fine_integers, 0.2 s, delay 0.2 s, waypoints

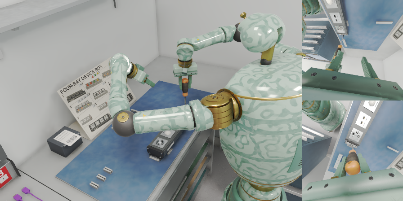R 463 68 211, 1 0 -100, 44 90 0, 33. L 512 255 284, 12 -67 -73, 98 17 0, 55. Base. Camera -416 778 904, 72 -41 -56, -54 -84 -8
46324,6803,21130,7155,30492,-33,3282,51158,25477,28442,16053,19161,-6316,5539,0,0,0

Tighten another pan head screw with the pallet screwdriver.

46474,6788,21075,19890,24266,43,0,51196,25509,28434,16066,19278,-6314,5539,-7,4,-4
